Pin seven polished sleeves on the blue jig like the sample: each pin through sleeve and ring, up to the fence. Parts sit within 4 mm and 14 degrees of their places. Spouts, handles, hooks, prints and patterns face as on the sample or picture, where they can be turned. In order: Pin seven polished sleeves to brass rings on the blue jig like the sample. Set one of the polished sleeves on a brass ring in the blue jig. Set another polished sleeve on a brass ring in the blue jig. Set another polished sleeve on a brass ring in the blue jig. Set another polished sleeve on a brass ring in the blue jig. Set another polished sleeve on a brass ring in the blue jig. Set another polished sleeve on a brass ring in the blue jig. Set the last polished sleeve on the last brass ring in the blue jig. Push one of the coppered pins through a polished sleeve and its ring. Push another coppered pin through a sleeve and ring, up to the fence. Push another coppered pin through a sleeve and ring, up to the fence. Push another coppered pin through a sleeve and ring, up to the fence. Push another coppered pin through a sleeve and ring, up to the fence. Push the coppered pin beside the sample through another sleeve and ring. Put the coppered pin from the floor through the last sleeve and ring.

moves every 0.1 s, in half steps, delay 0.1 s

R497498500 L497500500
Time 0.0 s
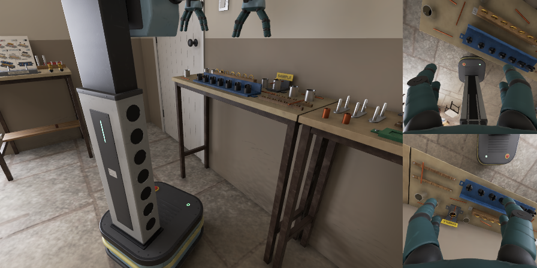C525 R548498480500600500415500553112t519434631i519566631m481566631r481434631e557456406 L488491549500600500585500447112t519566631i519434631m481434631r481566631e413447558

B501499495
B505496483
L499498499 B509492466
B513487451
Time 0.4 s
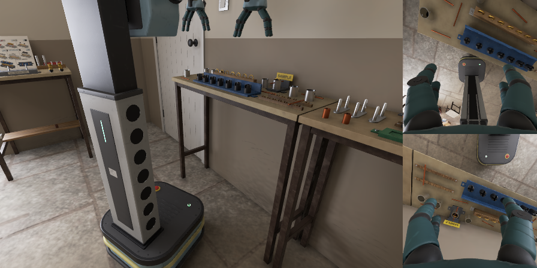C525 R550498477501600500417501556112t519434631i519566631m481566631r481434631e557456403 L492491547500600500583500444112t519566631i519434631m481434631r481566631e416447559

B516484440
B518483433
R499500496 B519483431
B518483434
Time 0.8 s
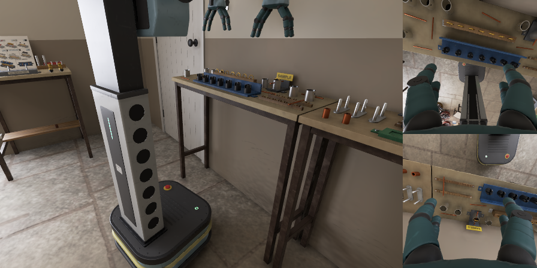C525 R564499457500600500429500570112t519434631i519566631m481566631r481434631e556456385 L520491537499600500571500430112t519566631i519434631m481434631r481566631e444447562

B515485442
B512488453
B508492468
B504496485
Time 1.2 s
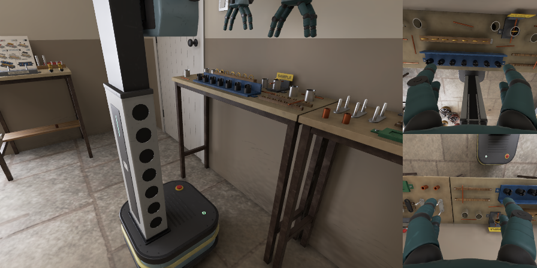C525 R572499437500600500441500581112t519434631i519566631m481566631r481434631e552456366 L542491523499600500559501419112t519566631i519434631m481434631r481566631e473447561

hold
hold
L496500501
hold
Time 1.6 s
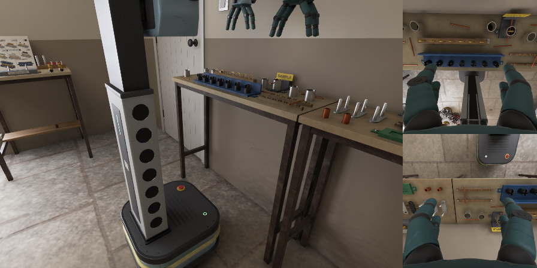C525 R572498436500600500442501582112t519434631i519566631m481566631r481434631e552456364 L543491523500600500558500418112t519566631i519434631m481434631r481566631e477447560

hold
hold
hold
hold
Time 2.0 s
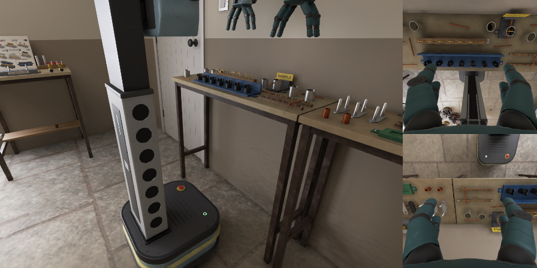C525 R572499436500600500442500582112t519434631i519566631m481566631r481434631e552456364 L543491522499600500558500418112t519566631i519434631m481434631r481566631e478447560

L494498503500498500500t500490500i500510500m500510500r500490500
L493500507500494500500t500488500i500512500m500512500r500488500
L490500518500484500500t500489500i500511500m500511500r500489500
L484500532500474500500t500489500i500511500m500511500r500489500
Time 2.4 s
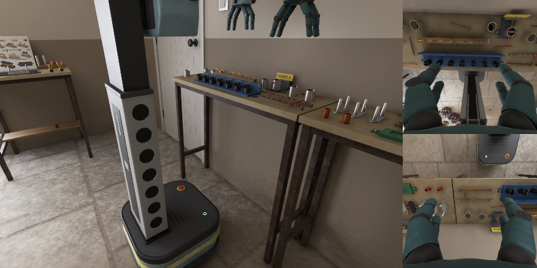C525 R572498436500600500442500582112t519434631i519566631m481566631r481434631e552456364 L543491523499600500559500419097t519556631i519443631m481443631r481557631e477447560

L477498545500464500500t500489500i500511500m500511500r500489500
L471498556500458500500t500489500i500511500m500511500r500489500
L470498561500454500500t500489500i500511500m500511500r500489500
L470500561500452500500t500489500i500511500m500511500r500489500
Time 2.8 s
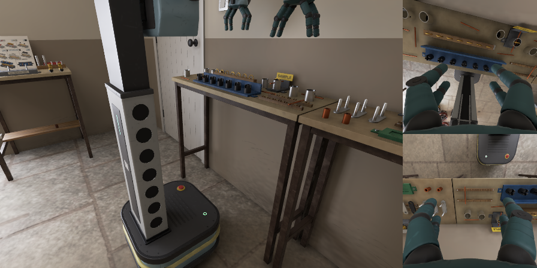C525 R572498436500600500442500582112t519434631i519566631m481566631r481434631e552456364 L540491530499600500574500433072t519543631i519455631m481455631r481545631e473447563

L470500561500450500500t500489500i500511500m500511500r500489500
L470500561500450500500t500488500i500511500m500511500r500489500
L470498561500450500500t500488500i500512500m500512500r500488500
L471498562500450500500t500487500i500512500m500512500r500488500
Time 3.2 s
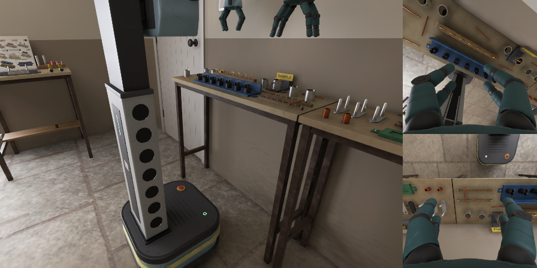C525 R572498436500600500442500582112t519434631i519566631m481566631r481434631e552456364 L535491540500600499590500457046t519530632i519467632m481467632r481533632e465448568

L470500563500452500500t500487499i500513499m500513499r500487499
L468500562500452500500t500494499i500513499m500513499r500487499
L468504562500452500500t500495500i500506500m500506500r500494500
L470510561501450501500t500498500i500505500m500505500r500495500
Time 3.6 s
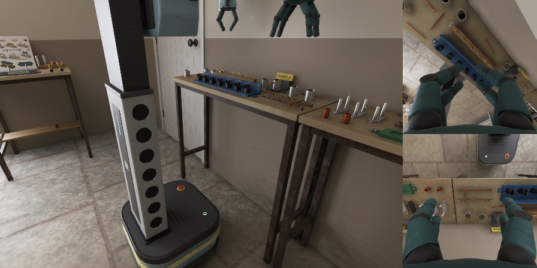C525 R572498436500600500442500582112t519434631i519566631m481566631r481434631e552456364 L530491551500600499599500484019t519517631i519481631m481481631r481519631e458449571

L470528561501450501500t500497500i500504499m500504499r500496499
L470548561501450501500t500492497i500513495m500513495r500487495
L470570561500452500500t500500501i500501500m500501500r500499500
L470584561501452499500t500502501
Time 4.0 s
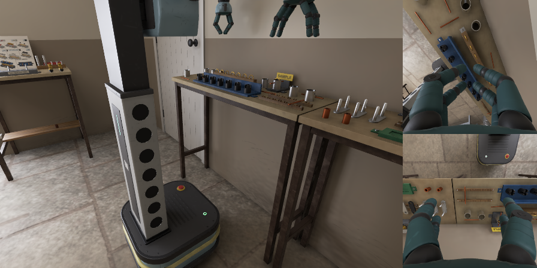C525 R572498436500600500442500582112t519434631i519566631m481566631r481434631e552456364 L526496561500600499599500513006t519511630i519489629m481489629r481511629e452451574

L470594561501452499500e463532511
L471596559501452499500e469528508
L473598558500454500500
L476598552500458500500
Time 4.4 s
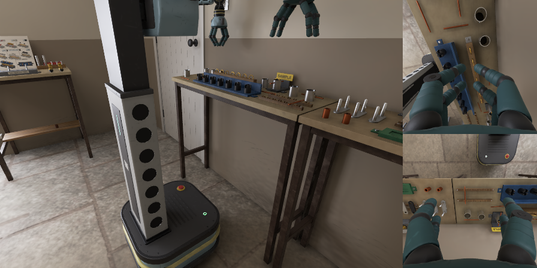C525 R572498436500600500442500582112t519434631i519566631m481566631r481434631e552456364 L521512571500600499592500540013t519515631i519485631m481485631r481515631e445456576

L480598539500468500500
L486596525501478499500
L491588511
L496576504
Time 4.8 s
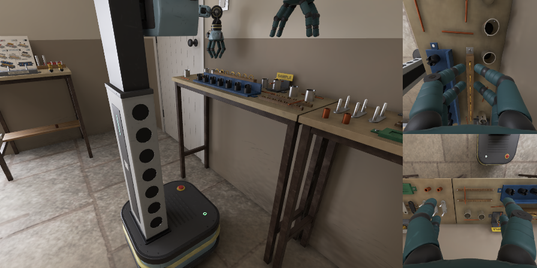C525 R572498436500600500442500582112t519434631i519566631m481566631r481434631e552456364 L519529578500600499583501556014t519515631i519485631m481485631r481515631e443462576

L497554500
L497534500
hold
hold
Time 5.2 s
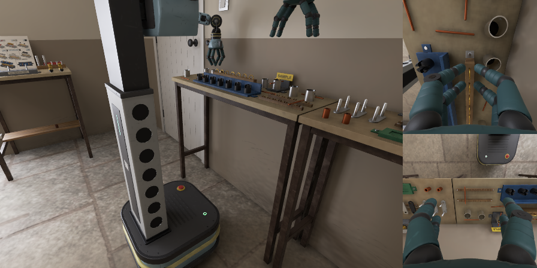C525 R572498436500600500442500582112t519434631i519566631m481566631r481434631e552456364 L518537578500600499582500557014t519515631i519485631m481485631r481515631e443466576

hold
hold
L499498499
hold
L497498497
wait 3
L496508499500498500500
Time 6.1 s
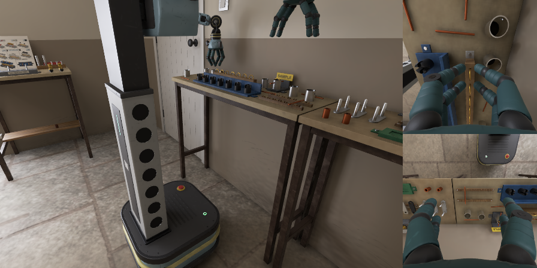C525 R572498436500600500442500582112t519434631i519566631m481566631r481434631e552456364 L518538578500600500582500557014t519515631i519485631m481485631r481515631e443466576

L496518499
L494526500
L497530500
L497528500
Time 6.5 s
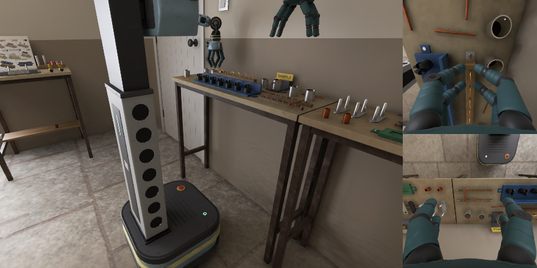C525 R572498436500600500442500582112t519434631i519566631m481566631r481434631e552456364 L518540578500600500582500557014t519515631i519485631m481485631r481515631e443467576

L497524500
L499518499
L499512499
hold
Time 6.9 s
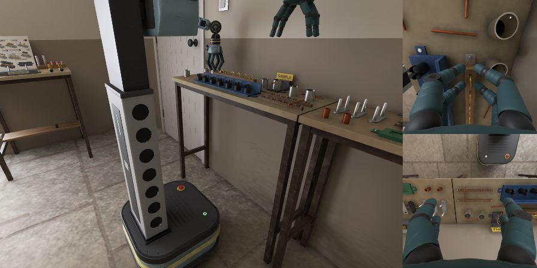C525 R572498436500600500442500582112t519434631i519566631m481566631r481434631e552456364 L518545578500600499582500557014t519515631i519485631m481485631r481515631e444468576

hold
hold
Lt500494500i500505500m500505500r500495500
hold
Lt500494500i500505500m500505500r500495500
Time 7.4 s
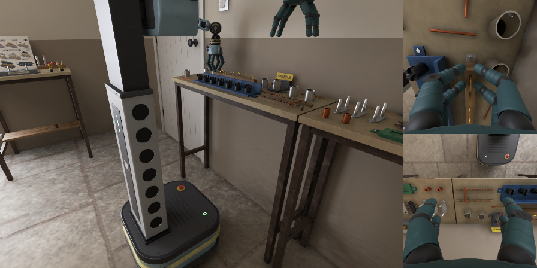C525 R572498436500600500442500582112t519434631i519566631m481566631r481434631e552456364 L518546578500600500582500557012t519514631i519486631m481486631r481514631e444469576

Lt500494500i500505500m500505500r500495500
Lt500495500i500505500m500505500r500495500
Li500505500m500505500r500495500
Lt500498499i500502499m500502499r500498499
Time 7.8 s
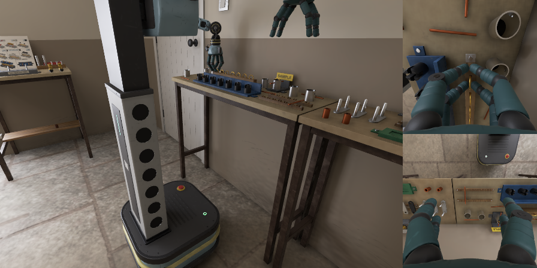C525 R572498436500600500442500582112t519434631i519566631m481566631r481434631e552456364 L518546578500600500582500557000t519506632i519492631m481492631r481508631e444469576

Lt500497499i500503499m500502499r500498499
hold
hold
L497492500
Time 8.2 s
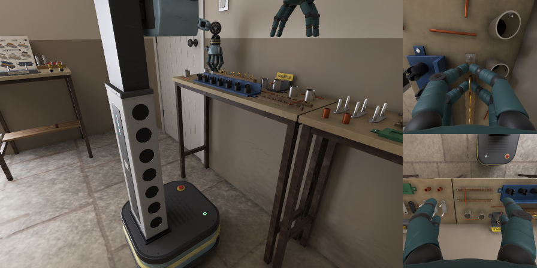C525 R572498436500600500442500582112t519434631i519566631m481566631r481434631e552456364 L518546578500600500582500557000t519505632i519492632m481494631r481506631e444469576

L494482497
L483464491
L466450483m500500499r500500499
L442450470m500500499r500501500
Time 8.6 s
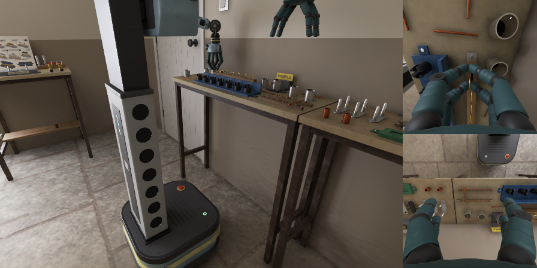C525 R572498436500600500442500582112t519434631i519566631m481566631r481434631e552456364 L517542577500600500582500557000t519505632i519492632m481494631r481506631e443468576

L418462457501500501500m500499500
L401478448
L396492445
L407504448m500501500r500499500
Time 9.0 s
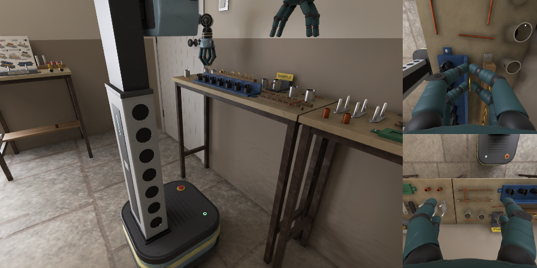C525 R572498436500600500442500582112t519434631i519566631m481566631r481434631e552456364 L504536571501600501582499557000t519505632i519492632m481493630r481507631e431465576

L425512458
L451518473
L472520486
L487514493
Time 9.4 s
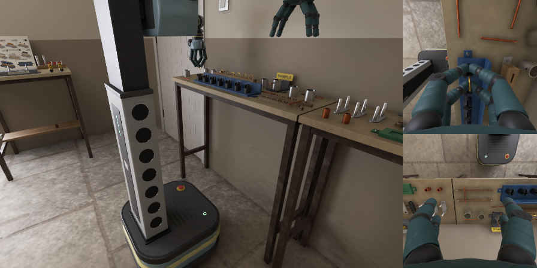C525 R572498436500600500442500582112t519434631i519566631m481566631r481434631e552455364 L492538564500600501582499557000t519505632i519492632m481493630r481507631e419465575

hold
hold
Lm500502500r500498500
hold
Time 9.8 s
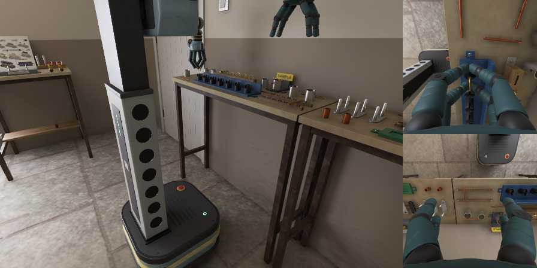C525 R572498436500600500442500582112t519434631i519566631m481566631r481434631e552455364 L491539564500600500582500557000t519505632i519492632m481493630r481507631e418466574

hold
Lm500500499r500500499
L499502499
L499508499m500499500
L499516499
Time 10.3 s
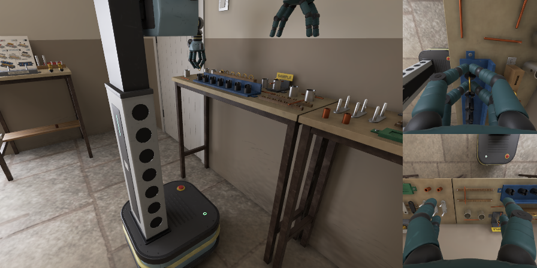C525 R572498436500600500442500582112t519434631i519566631m481566631r481434631e552456364 L491539564500600500582500557000t519505632i519492632m481494630r481506630e418466574

L499522499e508498503
L499524499
L500522500
L499520499
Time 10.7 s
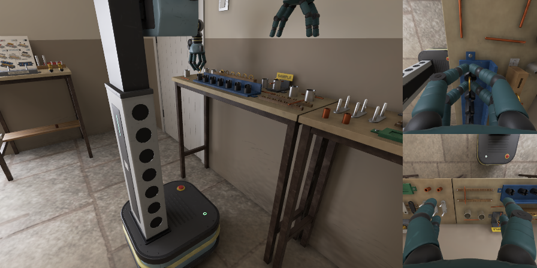C525 R572498436500600500442500582112t519434631i519566631m481566631r481434631e552456364 L491542564500600500582500557000t519505632i519492632m481493631r481507630e419466575

L497514500
L497508500t500498499
Lt500501499i500500499m500498500r500503500
Lt500507499i500496499m500494500r500507501
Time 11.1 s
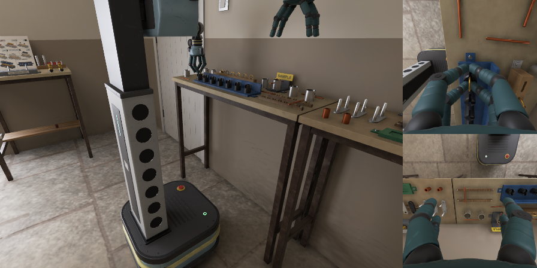C525 R572498436500600500442500582112t519434631i519566631m481566631r481434631e552456364 L491546564500600500582500557000t519505632i519492632m481493631r481507630e420466575

L499500499t500509500i500493500m500491501r500509501
Lt500508500i500494500m500493500
Lr500504500
Lm500499500r500501500
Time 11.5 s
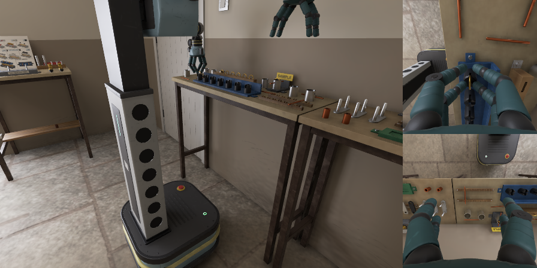C525 R572498436500600500442500582112t519434631i519566631m481566631r481434631e552456364 L491546564500600500582500557008t519512631i519488631m481487631r481513631e420466575

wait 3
L499494499
L500484500
L503464500
L513446502
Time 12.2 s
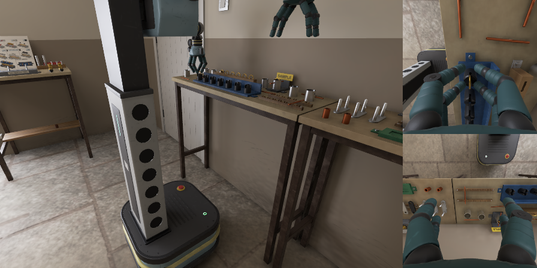C525 R572498436500600500442500582112t519434631i519566631m481566631r481434631e552456364 L491545564500600500582500557014t519515631i519485631m481485631r481515631e420466575

L537436503
L564438508
L593456512
L613472515
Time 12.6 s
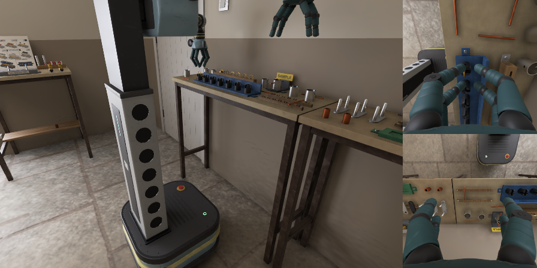C525 R572498436500600500442501582112t519434631i519566631m481566631r481434631e552456364 L496536565500600500582500557014t519515631i519485631m481485631r481515631e423464576

L622488515
L617496514499500499500e615500494
L592510511e596502489
L564522508
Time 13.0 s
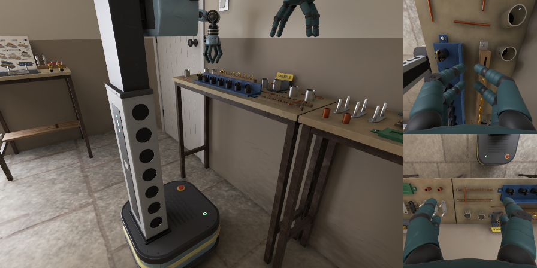C525 R572498436500600499442501582112t519434631i519566631m481566631r481434631e552456364 L516533567499600500582501557014t519515631i519485631m481485631r481515631e441464576

L535528505
L516526502
L504516501
hold
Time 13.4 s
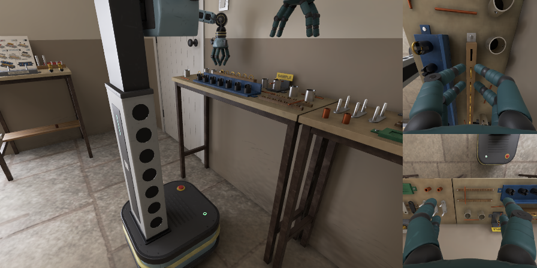C525 R572498436500600500442500582112t519434631i519566631m481566631r481434631e552456364 L525536568499600499582501557014t519515631i519485631m481485631r481515631e450465575

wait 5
L497500500
hold
hold
L496510501
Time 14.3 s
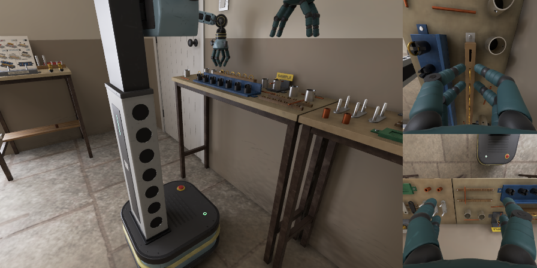C525 R572498436500600500442500582112t519434631i519566631m481566631r481434631e552456364 L525537569500600500582500557014t519515631i519485631m481485631r481515631e450466575

L496520501
L496528501
L497532500
L499530501
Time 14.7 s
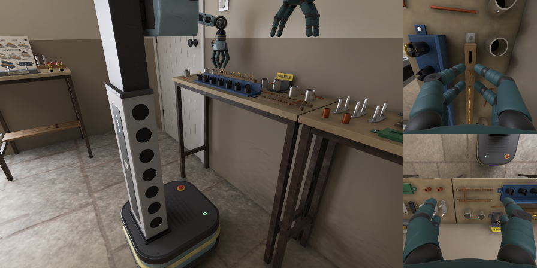C525 R572498436500600500442500582112t519434631i519566631m481566631r481434631e552456364 L525540569500600500582500557014t519515631i519485631m481485631r481515631e450467575

L497526500
L499518499
L499510499
hold
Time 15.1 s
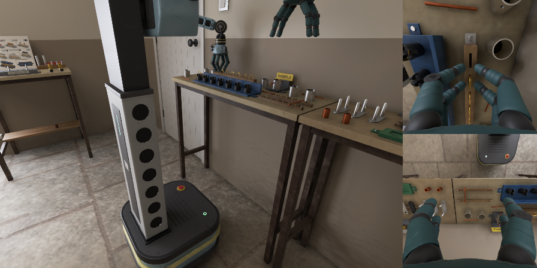C525 R572498436500600500442500582112t519434631i519566631m481566631r481434631e552456364 L524545569500600499582501557014t519515631i519485631m481485631r481515631e451468574

L497502500
hold
Lt500495500i500505500m500505500r500495500
hold
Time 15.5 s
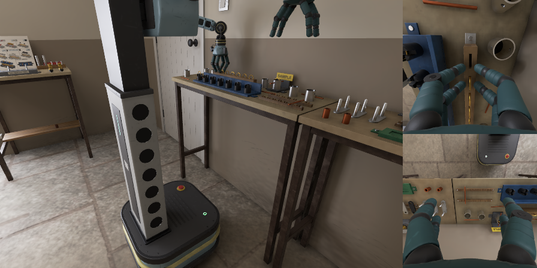C525 R572498436500600500442500582112t519434631i519566631m481566631r481434631e552456364 L525546569500600500582500557013t519515631i519485631m481485631r481515631e451469574

Lt500495500i500505500m500505500r500495500
Lt500495500i500505500m500506500r500495500
Lt500495500i500505500m500505500r500495500
Lt500495500i500505500m500505500r500495500
